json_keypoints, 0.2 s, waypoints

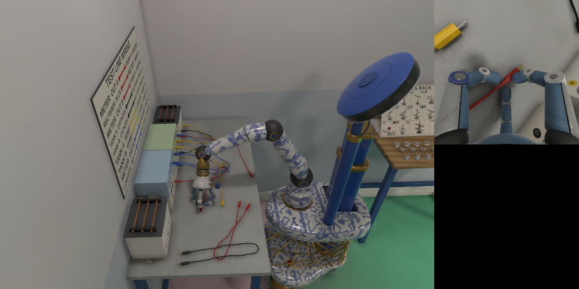R 555 151 7, 7 51 -86, 91 32 26, 23, tips 0 -19 132, 16 10 132, -17 10 132. Base. Camera 459 1096 1134, 1 -78 -63, -100 1 -3
{"arm": {"points": [547.1, 89.4, 109.5, 536.0, 143.8, 1.0, 574.9, 157.3, 12.1], "thumb": [0.0, -19.0, 132.3], "index": [16.4, 9.8, 132.1], "middle": [-17.3, 9.5, 132.0]}, "base": [0.0, 0.0, 0.000]}

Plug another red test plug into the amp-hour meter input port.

{"arm": {"points": [547.0, 89.4, 109.4, 536.0, 143.9, 1.0, 574.7, 157.3, 12.1], "thumb": [0.0, -19.9, 132.2], "middle": [-16.3, 9.5, 133.0]}, "base": [0.1, 0.3, 0.000]}
